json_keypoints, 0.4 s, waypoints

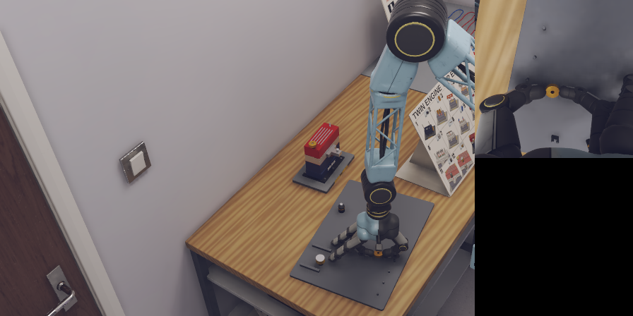R 454 181 13, 0 0 -100, 85 52 0, 21, tips 0 -26 158, 30 124 158, 0 18 160, -30 121 160. Camera -174 1180 1424, 58 -50 -65, -73 -66 -14
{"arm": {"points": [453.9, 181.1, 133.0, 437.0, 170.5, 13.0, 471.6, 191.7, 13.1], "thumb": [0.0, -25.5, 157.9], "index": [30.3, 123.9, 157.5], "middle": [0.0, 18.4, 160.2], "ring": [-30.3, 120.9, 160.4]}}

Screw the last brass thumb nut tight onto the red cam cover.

{"arm": {"points": [454.8, 180.6, 147.8, 445.0, 174.4, 27.7, 465.3, 186.8, 27.8], "thumb": [0.0, -19.1, 155.4], "index": [30.3, 110.6, 168.1], "middle": [0.0, 7.8, 155.6], "ring": [-30.3, 110.4, 169.1]}}
